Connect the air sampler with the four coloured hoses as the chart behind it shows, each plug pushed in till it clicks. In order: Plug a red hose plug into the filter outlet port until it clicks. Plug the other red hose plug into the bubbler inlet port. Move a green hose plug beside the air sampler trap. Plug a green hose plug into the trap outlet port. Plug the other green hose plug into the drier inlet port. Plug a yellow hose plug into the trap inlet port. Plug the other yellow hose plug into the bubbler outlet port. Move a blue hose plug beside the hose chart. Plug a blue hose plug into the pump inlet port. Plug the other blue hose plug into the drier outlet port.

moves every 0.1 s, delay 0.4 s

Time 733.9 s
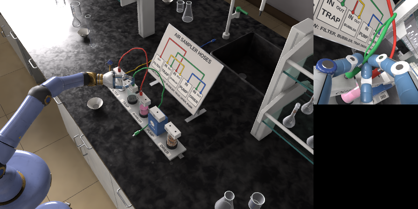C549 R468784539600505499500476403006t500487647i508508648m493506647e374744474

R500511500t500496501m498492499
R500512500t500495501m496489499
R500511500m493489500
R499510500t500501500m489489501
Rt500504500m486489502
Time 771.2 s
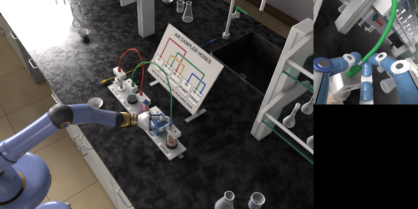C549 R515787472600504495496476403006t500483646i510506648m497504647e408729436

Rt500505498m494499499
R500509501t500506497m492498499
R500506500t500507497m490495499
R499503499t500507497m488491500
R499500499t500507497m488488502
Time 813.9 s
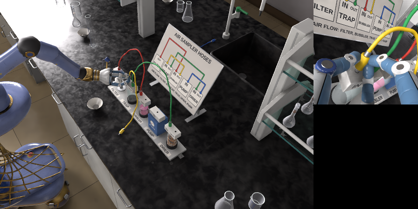C549 R461789548599515499499496400009t500483649i508508647m494508647e360714522

hold
hold
hold
hold
hold
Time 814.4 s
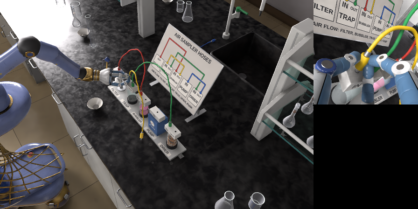C549 R461789548599515499500496400009t500483649i508508647m494508647e360714522

hold
hold
R500505499499500499500
R500504499499500497500
R500504499500500496500
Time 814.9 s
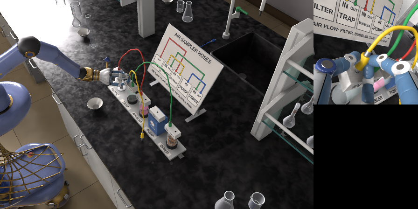C549 R461789548599515499500496400009t500483649i508508647m494508647e360714522

R500503499500500496500
R500503499499500499500
R501503499499500502500
R502503499500500504500
R502503499500501505500
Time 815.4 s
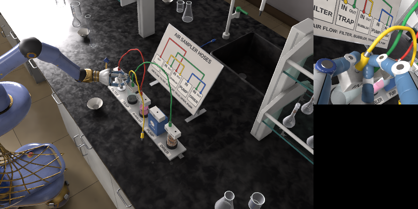C549 R461789548600510499499496400009t500483649i508508647m494508647e361715522

R502503499499501505500
R502503499499500506500
R502503499500500506500
R502503499500500505500
R502504499499500503500
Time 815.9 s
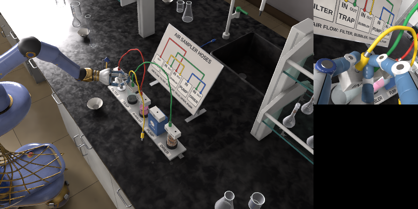C549 R461789548599514498499496400009t500483649i508508647m494508647e360714522

R501504499498500500500
R500505499498500497500
R500505499499500496500
R500505499499500498500
hold
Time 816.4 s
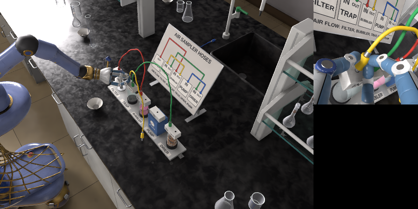C549 R461789548598520499500495400009t500483649i508508647m494508647e359712522

hold
R501502499
R501501499
R501501499
hold
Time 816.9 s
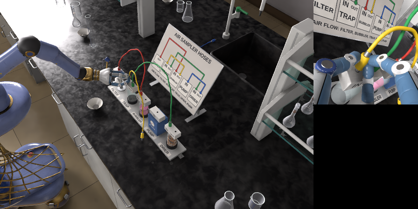C549 R461789548599515498499494400009t500483649i508508647m494508647e360714523

hold
Rt500485499i498493499m498492499
Rt500489496i497489498m497488499
Rt500489496i497486497m496486498
R501501502t500486497i496488496m496487498
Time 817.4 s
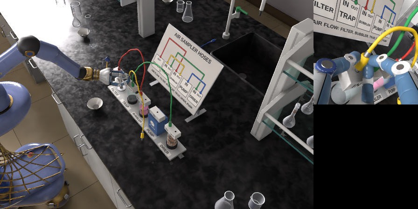C549 R461789548599516498499494400009t500483649i508508647m494508647e360713523

Rt500493501i495492496m495490498
Rt500498503i495497496m495494499
hold
hold
hold
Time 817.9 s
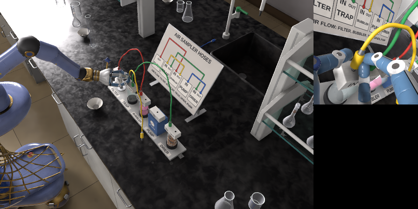C549 R461789546599516498499494400016t500467645i507499647m493500646e360713522

hold
hold
hold
hold
hold
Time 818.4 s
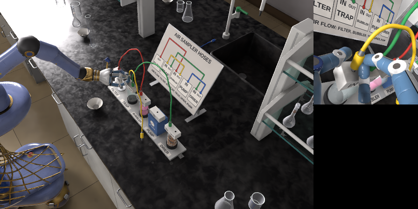C549 R462789547599516498499493400015t500467648i506501646m492501645e360713522

R500502504501499500500
R500502503
R500502502502500500500
R500502502
R500502501502499501500t500501501i501505502m501504502
R500502501502499501500i501509503m502507503
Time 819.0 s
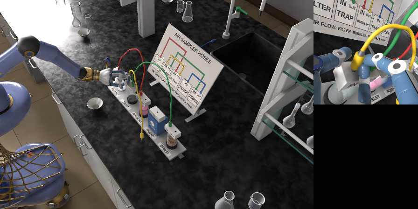C549 R462789547599515498499494400015t500467648i506501646m492501645e360713522

Ri502512503m502510504
Ri501509501m502507502
Ri500499499m501499499
Rt500502499i499494498m500495498
Rt500502498i498493498m499494498
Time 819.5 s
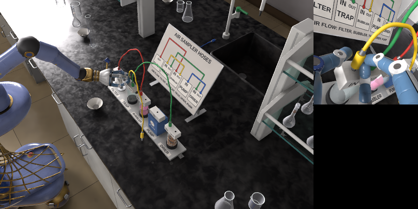C549 R461789546599516499499497400017t500468649i507504647m493505647e360713521

Rt500502498i497492498m499495498
R500500500i496491497m499494497
Ri495490497m499493497
Ri494492497m499493498
Ri494496497m500495499
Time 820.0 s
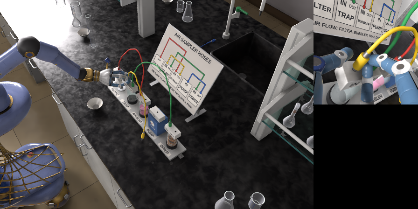C549 R462789547599516499499497400019t500469648i509508648m494507648e360713521

Ri494500497m500498501
Ri495504498m501501502
Ri501504500m501503501
R500500501499500499500m502504500
R501498501497499498500m502503499
